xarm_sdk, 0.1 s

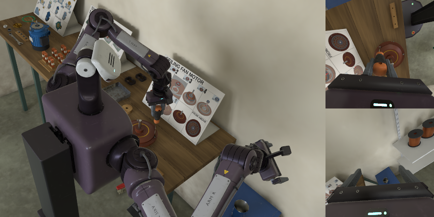R 464 -462 426, 81 -9 -57, -34 -88 -33, 110. L 464 121 207, 0 3 -100, -94 34 0, 31. Base. Camera -334 -700 1266, 53 52 -67, 75 -65 9
right.set_servo_cartesian([464.0, -461.7, 425.8, -149.8, -48.4, -44.5])
right.set_gripper_position(850)
left.set_servo_cartesian([463.7, 121.0, 207.0, 179.7, 1.5, -109.7])
left.set_gripper_position(243)
base.move(0.0, 0.0, 0.0)

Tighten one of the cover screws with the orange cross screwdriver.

right.set_servo_cartesian([464.3, -461.5, 426.0, -149.9, -48.4, -44.4])
left.set_servo_cartesian([463.4, 120.8, 212.4, 179.7, 1.0, -113.7])
left.set_gripper_position(169)
base.move(0.0, 0.2, 0.0)
